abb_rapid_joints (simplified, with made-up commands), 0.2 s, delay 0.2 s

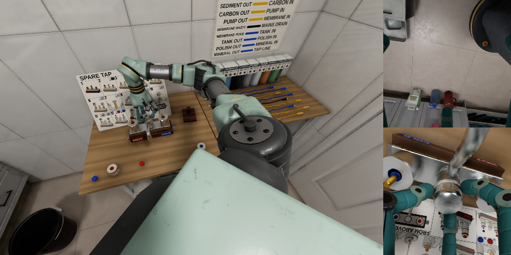R joints 67 53 -66 89 -143 116 140, 520 -364 141, 0 0 -100, 82 57 0, 39, tips 0 -27 146, 27 11 146, -20 16 146. L joints 114 77 -91 123 -122 134 -91, 344 385 337, 0 0 -100, 0 -100 0, 142, tips 0 82 147, 71 -41 147, -71 -41 147. Torso joints 402. Base. Head -57 50. Camera 67 -64 652, 34 -54 -77, -84 -54 0
T_ROB_R: MoveAbsJ [67.1,52.9,-66.3,89.5,-142.6,116.2,139.5], v10, fine, tool0;
T_ROB_R: g_MoveTo 39.0;
T_ROB_R: Set_thumb [0.0,-27.5,146.1];
T_ROB_R: Set_index [27.3,11.4,146.4];
T_ROB_R: Set_middle [-19.6,16.1,145.7];
T_ROB_L: MoveAbsJ [114.2,76.8,-91.1,123.2,-122.1,133.6,-90.6], v10, fine, tool0;
T_ROB_L: g_MoveTo 142.1;
T_ROB_L: Set_thumb [0.0,82.0,146.6];
T_ROB_L: Set_index [71.1,-41.1,146.5];
T_ROB_L: Set_middle [-71.1,-41.0,146.5];
Set_torso [402.2];
Set_base [0.0,0.0,0.0];
Set_head [-57.4,50.5];

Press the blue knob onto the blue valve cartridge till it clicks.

T_ROB_R: MoveAbsJ [67.5,61.5,-65.7,103.1,-139.6,118.7,137.0], v300, fine, tool0;
T_ROB_R: g_MoveTo 57.3;
T_ROB_R: Set_thumb [0.0,-36.5,146.1];
T_ROB_R: Set_index [32.5,17.7,146.4];
T_ROB_R: Set_middle [-30.6,19.1,146.7];
T_ROB_L: MoveAbsJ [114.2,76.8,-91.0,123.3,-122.1,133.6,-90.6], v10, fine, tool0;
